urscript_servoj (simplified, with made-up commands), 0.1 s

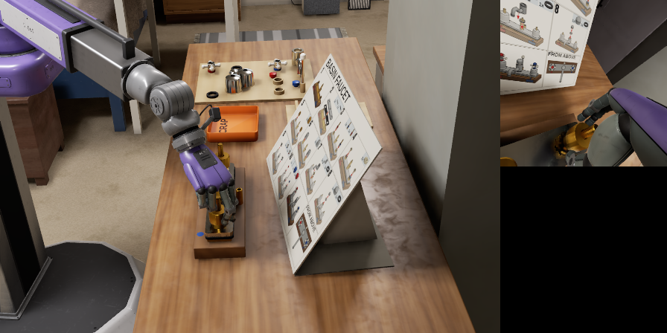R joints 39 83 159 -6 -47 9, 630 -466 84, -2 0 -100, 71 -71 -1, 46, tips 15 17 122, 24 78 123, 7 78 123, -8 31 77, -18 32 68. Torso joints 708. Camera 832 -1480 824, -11 84 -53, 99 11 -4
servoj([0.6786, 1.4431, 0.159, -0.0997, -0.8135, 0.1496])
rq_move(130)
set_thumb([0.015, 0.017, 0.122])
set_index([0.024, 0.078, 0.123])
set_middle([0.007, 0.078, 0.123])
set_ring([-0.008, 0.031, 0.077])
set_little([-0.018, 0.032, 0.068])
set_torso([0.708])

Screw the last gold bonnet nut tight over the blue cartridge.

servoj([0.7620, 1.4455, 0.175, 0.3461, -0.8865, -0.5979])
set_index([0.024, 0.077, 0.123])
set_ring([-0.008, 0.031, 0.078])
set_little([-0.018, 0.033, 0.069])
